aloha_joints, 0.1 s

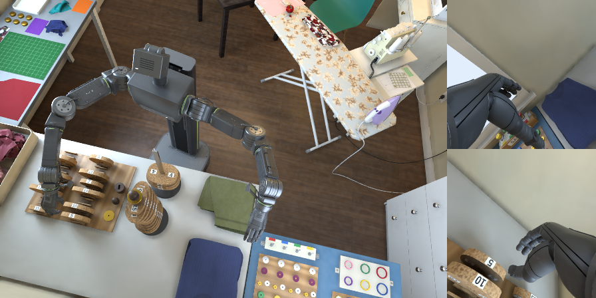R joints 104 25 -122 56 -78 41 -157, 727 -193 236, -1 0 -100, 99 16 -1, 28, tips 13 19 104, 18 59 105, 4 60 105, -11 60 103, -24 61 92. L joints 144 79 -119 59 102 -68 -19, 507 629 448, 21 1 -98, -98 -5 -21, 81, tips 13 10 103, 18 -89 104, 3 -90 105, -11 -90 102, -24 -88 86. Torso joints 762. Base. Camera 750 519 1569, -42 -9 -90, -38 92 8
[2.506, 1.370, -2.084, 1.038, 1.786, -1.190, -0.338, 1.00, 0.013, 0.010, 0.103, 0.018, -0.089, 0.104, 0.003, -0.090, 0.105, -0.011, -0.090, 0.102, -0.024, -0.088, 0.086, 1.809, 0.428, -2.133, 0.970, -1.367, 0.719, -2.739, 0.34, 0.013, 0.019, 0.104, 0.018, 0.059, 0.105, 0.004, 0.060, 0.105, -0.011, 0.060, 0.103, -0.024, 0.061, 0.092, 0.762, 0.000, 0.000, 0.000]

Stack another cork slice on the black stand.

[2.516, 1.378, -2.082, 1.048, 1.777, -1.195, -0.334, 1.00, 0.013, 0.010, 0.103, 0.018, -0.089, 0.104, 0.003, -0.090, 0.105, -0.011, -0.090, 0.102, -0.024, -0.088, 0.086, 1.818, 0.436, -2.139, 0.989, -1.374, 0.714, -2.726, 0.34, 0.013, 0.019, 0.104, 0.018, 0.058, 0.106, 0.004, 0.060, 0.105, -0.011, 0.060, 0.103, -0.024, 0.061, 0.092, 0.762, 0.011, -0.002, 0.020]
